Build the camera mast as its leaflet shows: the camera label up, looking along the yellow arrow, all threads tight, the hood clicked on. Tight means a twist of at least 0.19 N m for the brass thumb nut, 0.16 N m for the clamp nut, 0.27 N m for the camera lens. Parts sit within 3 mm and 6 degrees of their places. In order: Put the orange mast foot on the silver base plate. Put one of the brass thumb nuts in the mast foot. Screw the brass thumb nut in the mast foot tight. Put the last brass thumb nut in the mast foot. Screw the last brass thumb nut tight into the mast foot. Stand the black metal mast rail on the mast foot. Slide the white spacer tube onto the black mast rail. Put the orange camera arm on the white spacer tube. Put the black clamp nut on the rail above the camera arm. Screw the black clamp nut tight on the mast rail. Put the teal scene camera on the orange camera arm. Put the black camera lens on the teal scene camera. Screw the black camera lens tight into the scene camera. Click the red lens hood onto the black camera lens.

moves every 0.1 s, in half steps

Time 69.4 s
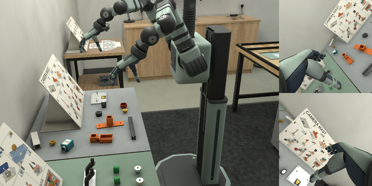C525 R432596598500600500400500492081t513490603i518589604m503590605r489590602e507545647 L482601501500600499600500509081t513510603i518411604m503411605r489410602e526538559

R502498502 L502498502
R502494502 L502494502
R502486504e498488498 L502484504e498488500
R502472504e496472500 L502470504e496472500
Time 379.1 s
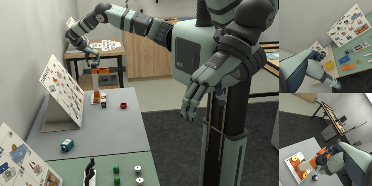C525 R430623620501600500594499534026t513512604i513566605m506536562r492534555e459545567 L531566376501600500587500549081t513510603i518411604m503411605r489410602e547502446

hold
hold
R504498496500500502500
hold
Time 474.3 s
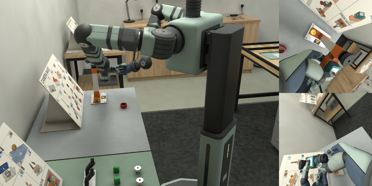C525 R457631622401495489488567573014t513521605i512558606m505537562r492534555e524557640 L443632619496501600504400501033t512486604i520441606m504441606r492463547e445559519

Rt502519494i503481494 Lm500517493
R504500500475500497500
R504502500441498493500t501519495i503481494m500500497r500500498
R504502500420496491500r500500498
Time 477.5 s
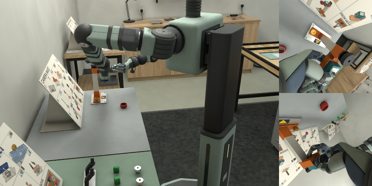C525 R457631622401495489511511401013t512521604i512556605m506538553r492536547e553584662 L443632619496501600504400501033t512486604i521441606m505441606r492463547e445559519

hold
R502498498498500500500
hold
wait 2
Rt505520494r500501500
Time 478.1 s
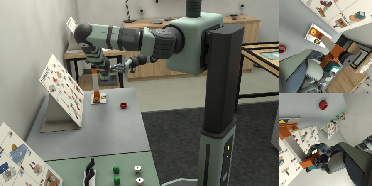C525 R457631622401495489511510401013t512521604i512556605m506538553r492536547e553585662 L443632619496501600504400501033t512486604i521441606m505441606r492463547e445559519

hold
R502498498504500500500t503512497i502490497
R502498496510500501500t500502500i500498500r500499500
R502498496529502505500t499500500i500501500r500499500 Lt504465488
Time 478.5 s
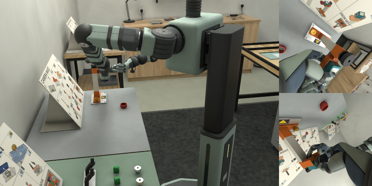C525 R457631622401495489510513401014t513521605i512556605m506538553r492536547e553583662 L443632619496501600504400501033t512486604i521441606m505441606r492463547e445559519

R502498496561504509500t499499500
R502498496586504510500i500501500
R502498498596504511500t499500500i500501500
R502500500598506511500t499497499i500504500
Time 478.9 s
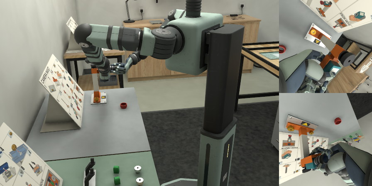C525 R456631622401494489505565424017t512518605i512558605m506538553r492536547e548565662 L443632619496501600504400501033t513486604i521441606m505441605r492463547e445559519

R502500500600506510500t499496499i500505500m500499504r500499503
R502498500598506509500t500497499m500498506r500499504
R502498500598506511500t500499500m500499507r500500506
R502500500598506511500m500500505r500499505
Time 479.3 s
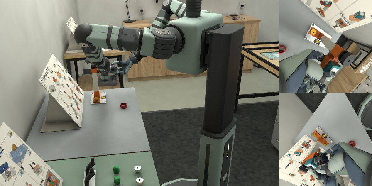C525 R457631622401495488496599489022t512515604i512562605m506536558r492535551e539551653 L443632619496501600504400501033t513486604i521441606m505441605r492463547e445559519

R502500500596508511500t501501501m500500504r500499504
R502498502596508511500r500499503
R502498500596506513500m500500502
R502496496580504511500
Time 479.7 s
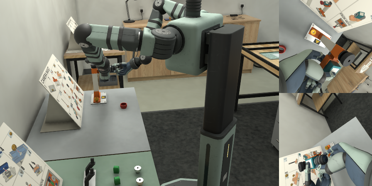C525 R457631622401495488489580559021t513516605i512563605m506536562r492534555e526551640 L443632619496500600504400501033t513486604i521441606m505441605r492463547e445559519

R502496496543504507500
hold
hold
R502500500
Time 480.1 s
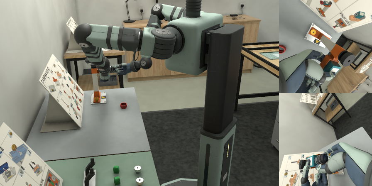C525 R457631622401495488488567573021t513516605i512563605m506536562r492534555e524557640 L443632619496501600504400501033t513486604i521441606m505441605r492463547e445559519

hold
R502500498500500500500
hold
R504498500t500502500i500498500 Li496520493
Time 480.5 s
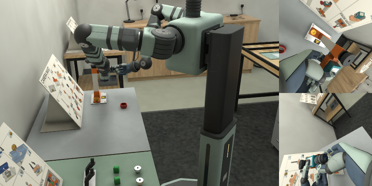C525 R456631622401495488488567573021t513516605i512563605m506536562r492534555e524557640 L443632619496501600504400501033t513486604i521441606m505441605r492463547e445559519

Rt500506500i500495500
Ri500494500
R502498500t500506500i500494500
Rt500506500i501494500
Rt500507498i501493498
